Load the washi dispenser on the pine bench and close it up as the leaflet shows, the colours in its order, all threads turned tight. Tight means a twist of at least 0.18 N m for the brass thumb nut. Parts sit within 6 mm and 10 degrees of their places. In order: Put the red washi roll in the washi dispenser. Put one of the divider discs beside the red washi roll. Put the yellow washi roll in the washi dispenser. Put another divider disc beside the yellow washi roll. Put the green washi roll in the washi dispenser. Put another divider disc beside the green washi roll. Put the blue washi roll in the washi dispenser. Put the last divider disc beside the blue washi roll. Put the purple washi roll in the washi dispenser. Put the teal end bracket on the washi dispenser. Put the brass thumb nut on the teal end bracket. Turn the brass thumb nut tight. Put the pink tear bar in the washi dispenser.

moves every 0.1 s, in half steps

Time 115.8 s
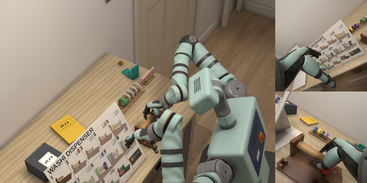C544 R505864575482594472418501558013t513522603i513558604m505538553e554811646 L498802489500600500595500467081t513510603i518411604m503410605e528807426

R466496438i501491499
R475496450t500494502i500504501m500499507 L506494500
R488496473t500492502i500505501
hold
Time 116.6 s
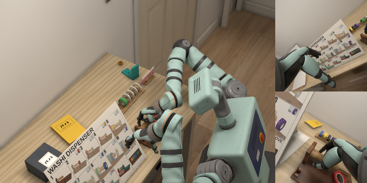C544 R500862566482594472418501557023t513515605i513564606m505536562e546810637 L498802489500600500595500467081t513510603i518411604m503410605e528807426

R506452504t500489500i500510500
R511440511502500498500
R513450519507504491500
R513470521515508483500
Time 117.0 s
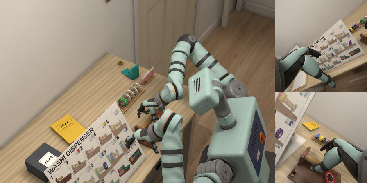C544 R502851569486596476419502559036t513506605i513573606m505536562e550803637 L498802489500600500595500467081t513510603i518411604m503410605e528807426

R518484525520508477500
R522492531522510476500
R524496534522510476500
R524496536522510474500
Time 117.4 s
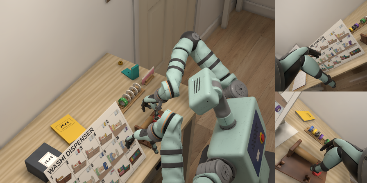C544 R507851577503600493425507566036t513506605i513573606m505536562e553796633 L498802489500600500595500467081t513510603i518411604m503410605e528807426

R524498536524510474500
R524498534524510474500
R522502531522510474500
R518508527520510477500
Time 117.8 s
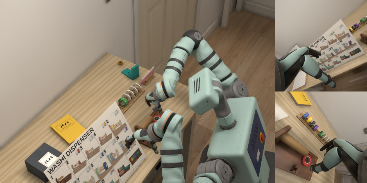C544 R513851584523597509432509573036t513506605i513573606m505536562e554791628 L498802489500600500595500467081t513510603i518411604m503410605e528807426

R515526521515506483500e483508487
R513546517507502491500e476526504
R509550511e476530508
R504540506
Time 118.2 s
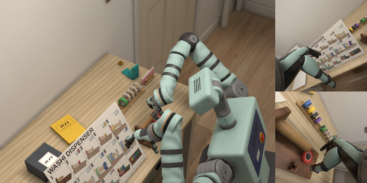C544 R515861588529595513434510574036t513506605i513573606m505536562e551794628 L498802489500600500595500467081t513510603i518411604m503410605e528807426

R504524502
hold
hold
R502510500
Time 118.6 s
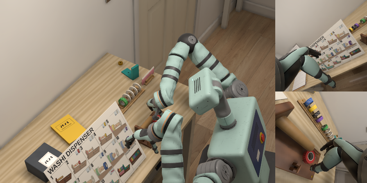C544 R515863587529595513434510574036t513506605i513573606m505536562e550795628 L498802489500600500595500467081t513510603i518411604m503410605e528807426

R502524500
R502530500
R502530500
R502526500
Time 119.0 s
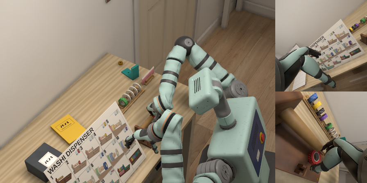C544 R515871587529595513434510574036t513506605i513573606m505536562e547799627 L498802489500600500595500467081t513510603i518411604m503410605e528807426

R504520500
R504512500
hold
Ri501500500
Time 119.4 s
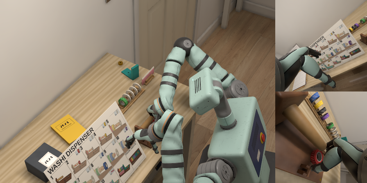C544 R515872587528595514434509574037t513506605i512573606m505536562e545800627 L498802489500600500595500467081t513510603i518411604m503410605e528807426

hold
Rt500503500i501499500
R502506502t500508500i501493500
R502506502498502500500t500511500i501488500
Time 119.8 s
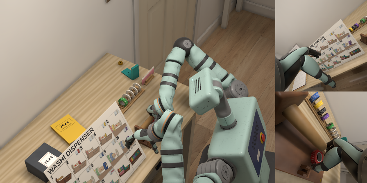C544 R514873587527595514434508574031t513510605i511572605m505536562e545800627 L498802489500600500595500467081t513510603i518411604m503410605e528807426

R504506502t500501500i501497500
Rt500504500i502491500m500500499
R506506502t501508499i503487499m500500497
Ri503486499
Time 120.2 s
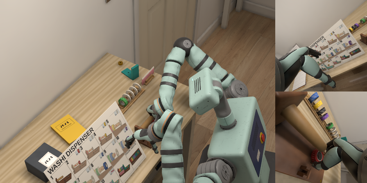C544 R514873587527595514434508575025t513516605i511571605m505537560e545800627 L498802489500600500595500467081t513510603i518411604m503410605e528807426

R506506502498500496500t500508498i502485499m500500497
R506504500i502485499m500500497
R506492500
R506478502496502498500t500507499i503485499m500500497e507500512
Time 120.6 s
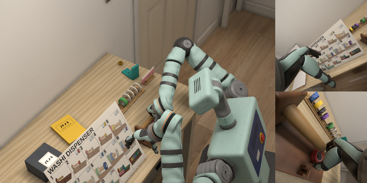C544 R514872587528595513434509575025t513514604i512567605m505537557e545800627 L498802489500600500595500467081t513510603i518411604m503410605e528807426

R504468504486504503500t501510499i502488499
R504468504474510506500m500500498
R505466508463516511500i501490499m500500498
R505464510451520513500
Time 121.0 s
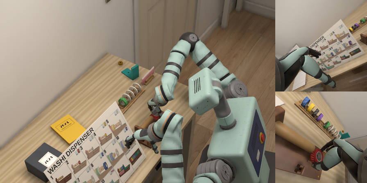C544 R515865587522597489440522577025t513514604i513567605m505537554e552800636 L498802489500600500595500467081t513510603i518411604m503410605e528807426

R505462510445522516500
R505462510443524516500m500501499
R507464508443524514500
R505466508443522516500
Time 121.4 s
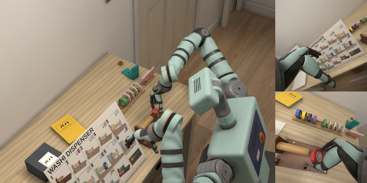C544 R515857587504584446449548571026t513514604i513567605m505538553e567806653 L498802489500600500595500467081t513510603i518411604m503410605e528807426

R505470510445522516500
R507476510445524516500
R509482511447522516500
R509488513451518513500
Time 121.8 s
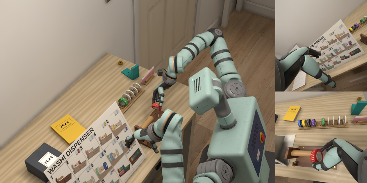C544 R515851589483555418453569555026t513514604i513567605m505538553e585815663 L498802489500600500595500467081t513510603i518411604m503410605e528807426

R507496518453518513500
R507508522455518511500t502511499i500489499
R509518517457518511500
R505528510461516511500
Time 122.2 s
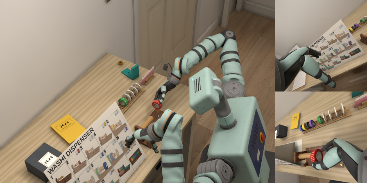C544 R516853592467522408452580537026t514514605i512567605m505538553e601820667 L498802489500600500595500467081t513510603i518411604m503410605e528807426

R494546494476510508500t501510498i501490499
R485558479t500509498i501492499
R484544471498500500500t500508499i501493499
R486522473t500509499i501491499
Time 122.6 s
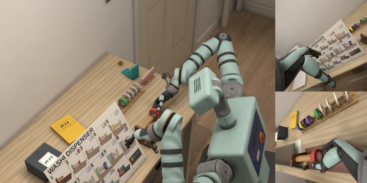C544 R513863588464515408451581532026t514514604i512567605m505538553e596824668 L498802489500600500595500467081t513510603i518411604m503410605e528807426

R493508484t500510499i501490499
R500500494t500511498i501489499
hold
hold
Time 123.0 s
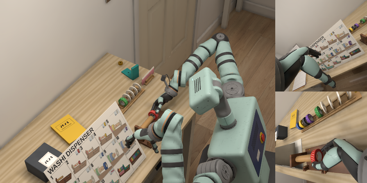C544 R512864587464515408451581532026t514515604i512567605m505538553e593825668 L498802489500600500595500467081t513510603i518411604m503410605e528807426

R499498490504502498500
R495500478506502496500
R490498475
R488498477
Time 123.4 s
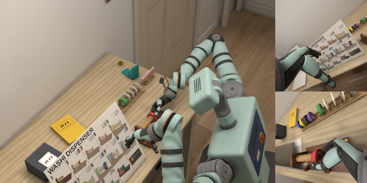C544 R510865583464518408453581534026t514514604i512567605m505538553e588826667 L498802489500600500595500467081t513510603i518411604m503410605e528807426

R489498479
R489500479502500500500t500510499e466534500
R490502473502498500500e460588505
R491498485e470622504
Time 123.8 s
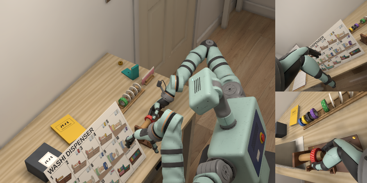C544 R507865578465519408453581535026t514513604i512565605m505538553e580835667 L498802489500600500595500467081t513510603i518411604m503410605e528807426

R494494500498502502500t500513498e490584501
Rt501511499e500532502
hold
Rt504512498
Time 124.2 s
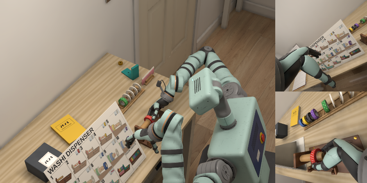C544 R507865578464518408453581535026t512513605i512565605m505538553e579845667 L498802489500600500595500467081t513510603i518411604m503410605e528807426

Rt502508499i501495499
Rt500502500i500499500
Rt500499500i500501500
Rt500499500i500501500
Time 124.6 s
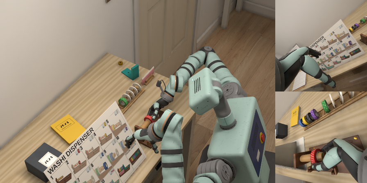C544 R507865578464518408453581535029t511511605i511567605m505538553e579845667 L498802489500600500595500467081t513510603i518411604m503410605e528807426

Rt500498500i500502500
Rt500498500i500502500
Rt501494500i500506500m500499502
Rt501494500i501507500m500500505
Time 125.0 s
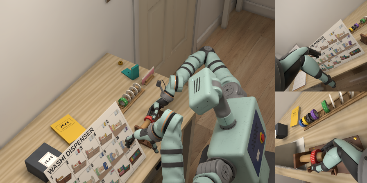C544 R507865578464518409453581535035t512507605i511571605m505537554e579845667 L498802489500600500595500467081t513510603i518411604m503410605e528807426

Ri501505500m500500505
Rt501498500m500500505
Rm500500504
Rm500499504
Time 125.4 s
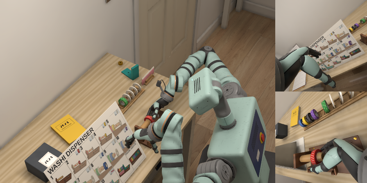C544 R507865578464518408453581535039t512504605i512574605m505537560e579845667 L498802489500600500595500467081t513510603i518411604m503410605e528807426

R504496504
R511494513m500500501
R516492525504500500500
R512486533514494499500
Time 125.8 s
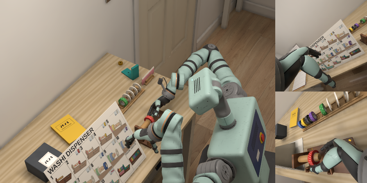C544 R509864582464521409453580537039t513504605i512575605m505537562e583843668 L498802489500600500595500467081t513510603i518411604m503410605e528807426

R508480532526488500500
R504474524540482501500
R497474516552476501500
R497474512554476500500
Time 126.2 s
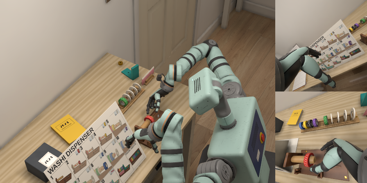C544 R509860588478550416446565553039t513504605i512575605m505537562e582835668 L498802489500600500595500467081t513510603i518411604m503410605e528807426

R497472510554476500500
R497472510554476500500
R495472510554476500500
R497474508554476500500
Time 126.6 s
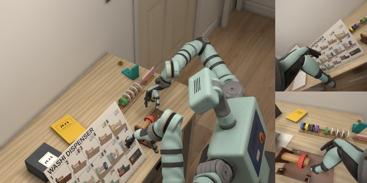C544 R509855591492580441435540564039t513504605i512575605m505537562e571827663 L498802489500600500595500467081t513510603i518411604m503410605e528807426

R497474508556476502500
R497474508554476502500
R499476508552476501500
R499480508550478501500
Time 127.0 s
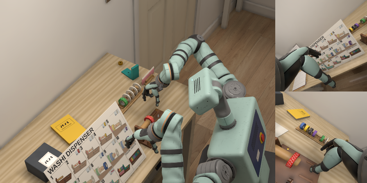C544 R508851594499597477422514562039t513504605i512575605m505537562e563818656 L498802489500600500595500467081t513510603i518411604m503410605e528807426

R498482506546480501500
R500486504534486502500
R502490502520492501500
R502494502508496501500
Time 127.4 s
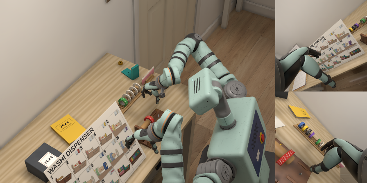C544 R507849596500600500417500555039t513504605i512575605m505537562e559812651 L498802489500600500595500467081t513510603i518411604m503410605e528807426

R502496502
R502496502500500500500
hold
R500500502
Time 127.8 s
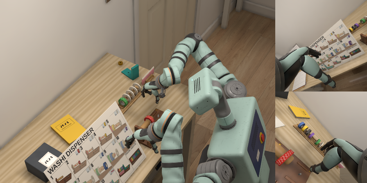C544 R507849596500600500417500555039t513504605i512575605m505537562e559812651 L498802489500600500595500467081t513510603i518411604m503410605e528807426

R489504513
R472508528e493534513
R453514543e491552515
R438518558
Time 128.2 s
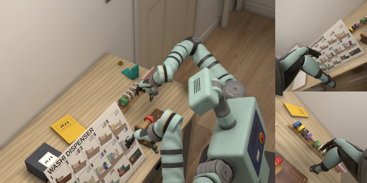C544 R499852604501600500417501555039t513504605i512575605m505537562e558819653 L498802489500600500595500467081t513510603i518411604m503410605e528807426

R430522565
R428526565
R432530563
R443538554
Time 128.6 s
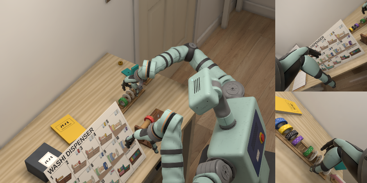C544 R483859618501600500417501555039t513504605i512575605m505537562e556830655 L498802489500600500595500467081t513510603i518411604m503410605e528807426

R468548532
R487554513
R498548504
R502534500
